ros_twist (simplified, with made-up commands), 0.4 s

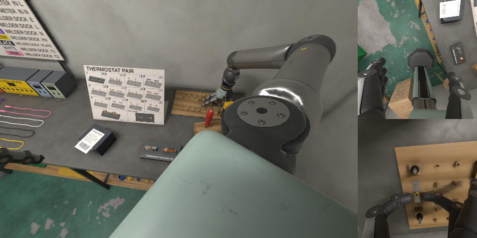R 279 -698 21, 4 1 -100, 86 50 4, 16, tips 0 -18 129, 23 103 129, 0 16 130, -23 102 130. L 398 102 402, 0 0 -100, 0 -100 0, 126, tips 0 76 145, 23 -74 147, 0 -74 147, -23 -74 147. Base. Head -52 52. Camera 99 -62 679, 38 -48 -79, -79 -62 0

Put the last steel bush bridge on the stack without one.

right_twist: {linear: {x: 0.000, y: 0.000, z: -0.019}, angular: {x: 0.00, y: 0.00, z: 0.00}}
right_gripper: {position: 0.016}
right_thumb: {thumb_x: 0.000, thumb_y: 0.000, thumb_z: 0.000}
right_index: {index_x: 0.000, index_y: 0.000, index_z: 0.000}
right_middle: {middle_x: 0.000, middle_y: 0.000, middle_z: 0.000}
right_ring: {ring_x: 0.000, ring_y: 0.000, ring_z: 0.000}
left_twist: {linear: {x: 0.000, y: 0.000, z: 0.000}, angular: {x: 0.00, y: 0.00, z: 0.00}}
left_gripper: {position: 0.126}
left_thumb: {thumb_x: 0.000, thumb_y: 0.000, thumb_z: 0.000}
left_index: {index_x: 0.000, index_y: 0.000, index_z: 0.000}
left_middle: {middle_x: 0.000, middle_y: 0.000, middle_z: 0.000}
left_ring: {ring_x: 0.000, ring_y: 0.000, ring_z: 0.000}
cmd_vel: {linear: {x: 0.000, y: 0.000}, angular: {z: 0.000}}
head: {pan: 0.00, tilt: 0.00}
